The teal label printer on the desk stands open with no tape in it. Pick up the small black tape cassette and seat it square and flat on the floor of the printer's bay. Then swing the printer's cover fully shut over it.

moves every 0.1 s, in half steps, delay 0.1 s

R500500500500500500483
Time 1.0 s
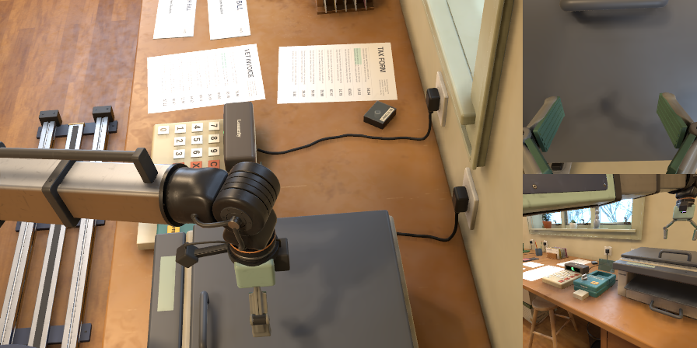C547 R484749416500600500495500600096e461698424

R507502518500502500500
R517504547500506500500
R528506580500510500500
R536508606500512500500
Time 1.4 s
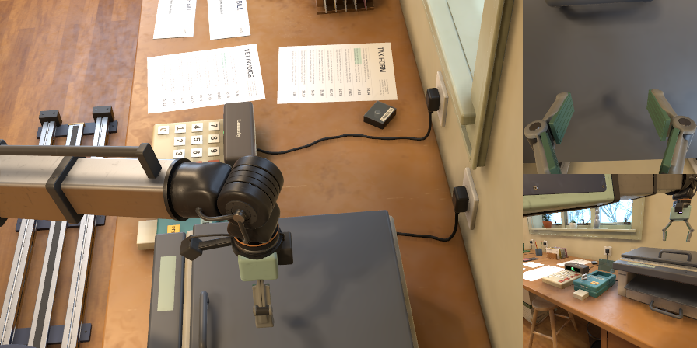C547 R485749421500600500498500600079e462698427

R540510617500512500500
R545510623500514500500
R545512623500514500500
R545512625502514500500
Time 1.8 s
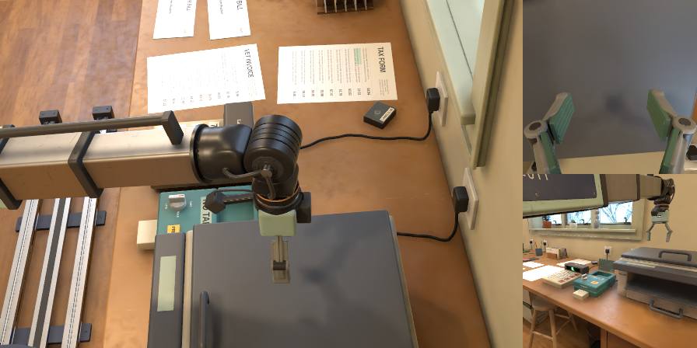C547 R493751442500600499506501600079e468699444

R543512625502514500500
R543512625502514500500
R543514623500514500500
R543514623500514500500
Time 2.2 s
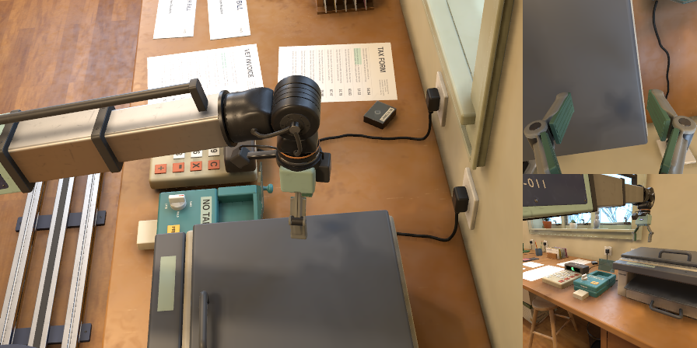C547 R501753465500600500515500599079e476701464

R543516623500514498500
R543516623502514498500
R545518623502514500500
R545518623502514500500
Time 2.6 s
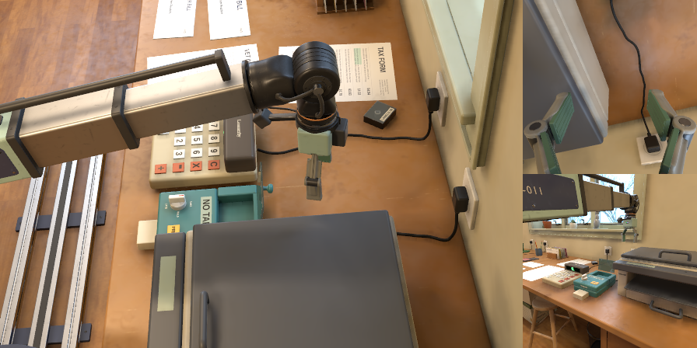C547 R509756487500600499524500597079e483703483

R545520623500514500500
R543520623500514500500
R543522623502514500500
R543524623502514500500
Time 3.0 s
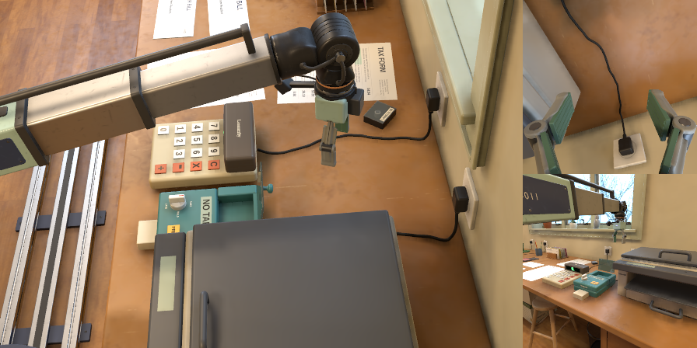C547 R517760509500600499532501595079e492706503

R543526621502514500500
R543526621500514500500
R543530621500514500500
R543532621500514498500
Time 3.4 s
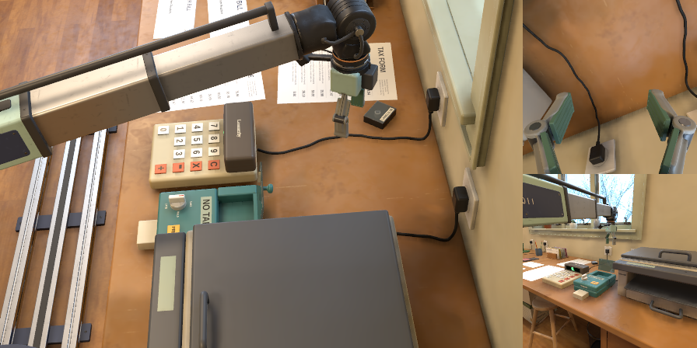C547 R525764532499600500541501591079e500710523

R543536621502514498500
R541536619502514500500
R540542617502514500500
R540548615500514500500
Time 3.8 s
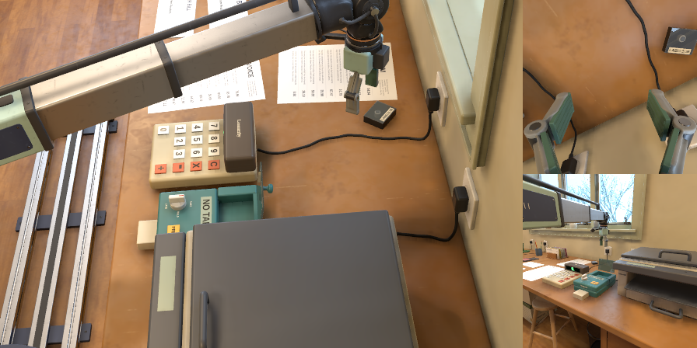C547 R532771554500600500549500587079e508715543

R540554613500514500500
R540560609500514500500
R535574600502512500500
R530584588
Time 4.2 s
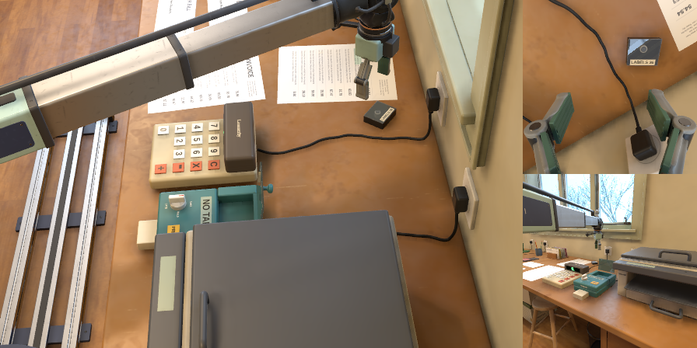C547 R540781574499600499557501582079e516724562

R523586567502504498500
R515580541
R507558518
R500530506500500500500
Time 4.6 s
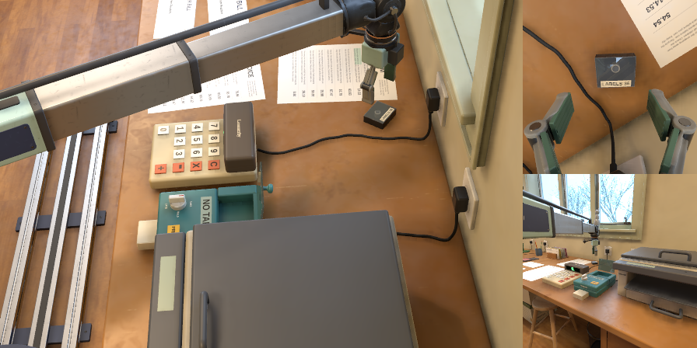C547 R543796585500600500559500581079e521737574

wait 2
R500500500
hold
R502516504
R507540508
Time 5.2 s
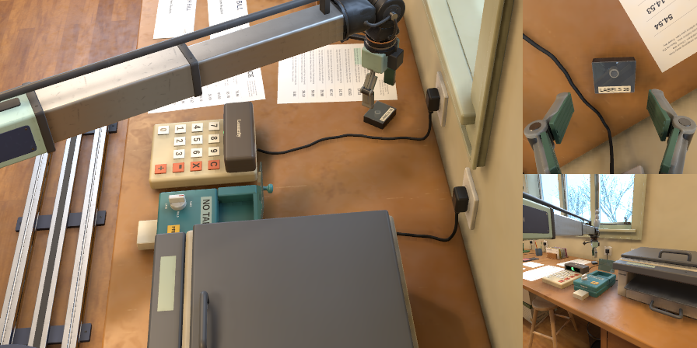C547 R543798586500600500559500581079e521741575

R507560508
R506568506
R502560504
R500550502
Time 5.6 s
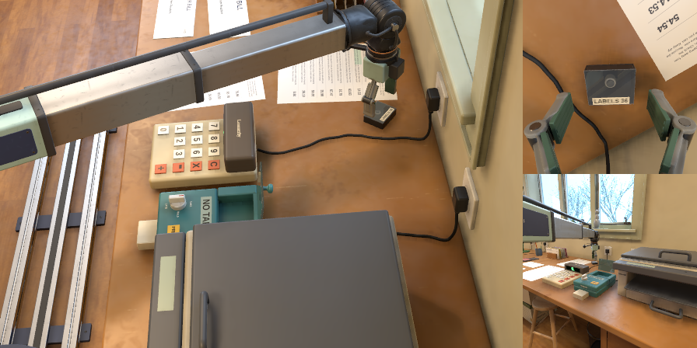C547 R545807587500600500559500581079e522749576

R500532500
R500516500
hold
hold
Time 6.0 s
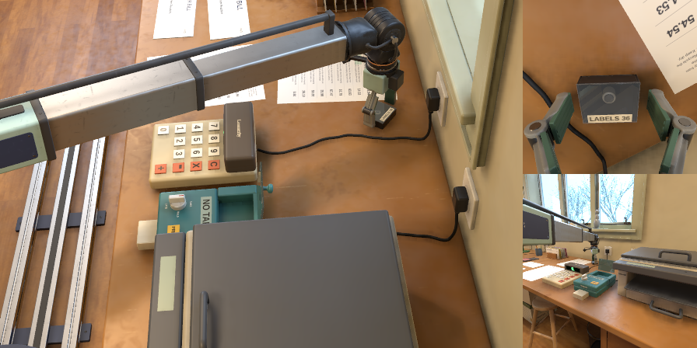C547 R545814587500600500559500581079e522755576

hold
R500500500500500500469
hold
hold
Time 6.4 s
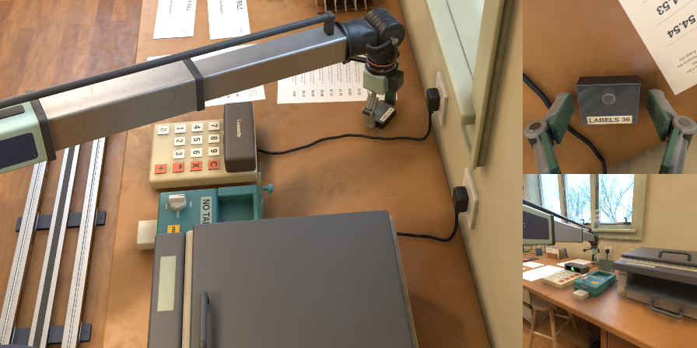C547 R545814587500600500559500581076e522755576

hold
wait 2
R500494500
R500472500
R500442500
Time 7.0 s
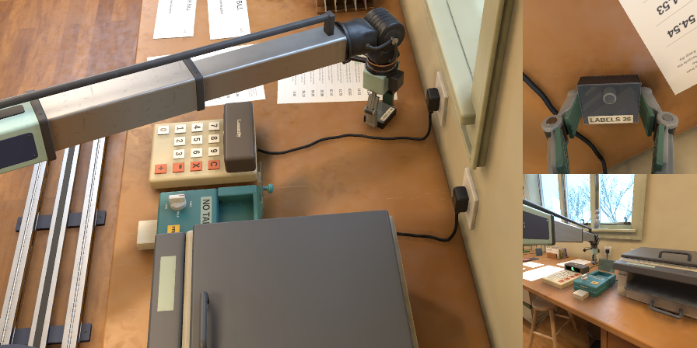C547 R545814587500600500559500581059e522755576

R500410500
R500390500500498500500
R500380498500492500500
R496376494500484500500
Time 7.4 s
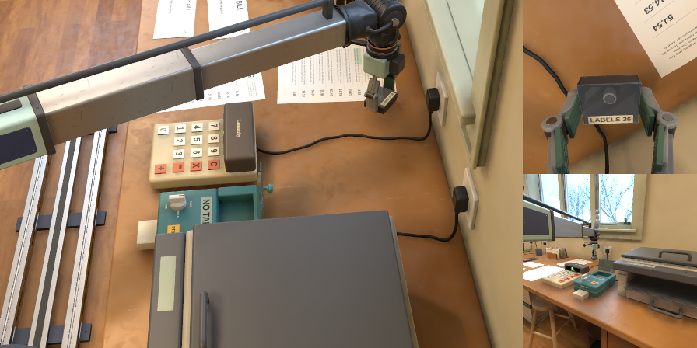C547 R545801587500600500559500581059e522743576

R483382483500482500500
R466394466500480500500
R444424444500480500500
R426454425500480500500
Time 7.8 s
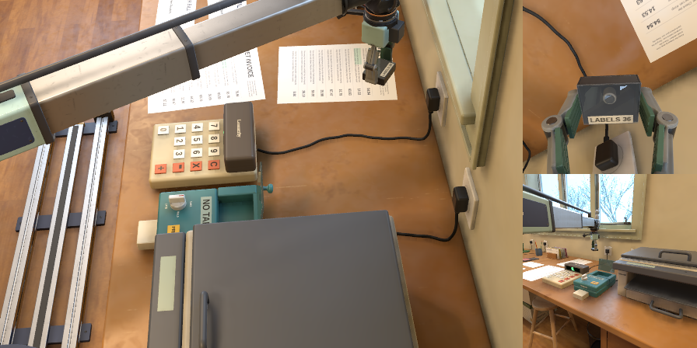C547 R542779584500600500550500587059e519723573

R414480414500482502500
R411492410500482502500
R411498410498480500500
R412500412498480500500
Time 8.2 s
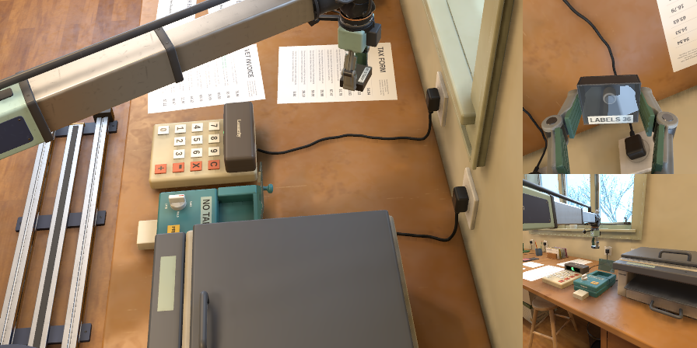C547 R528773570500600501539499592059e505718559

R409500410498480500500
R409500410500482500500
R409500410500480500500
R410500412500480502500
